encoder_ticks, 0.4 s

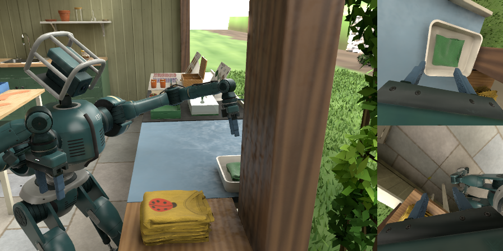R joints 120 75 -86 125 -63 112 -34, 305 -306 1003, 0 0 -100, -100 0 0, 60. L joints 108 63 -92 71 98 -89 42, 544 450 971, 27 -12 -96, 52 -82 25, 70. Torso joints 264. Base. Camera 1005 -768 1454, -47 82 -33, 87 49 -1
3413,2901,1075,3470,1332,3320,1657,60,3276,2768,1001,2857,3163,1031,2530,70,264,0,0,2048

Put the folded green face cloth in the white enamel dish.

3414,2901,1075,3470,1332,3320,1657,60,3307,2768,972,2867,3175,1017,2534,90,264,0,0,2048
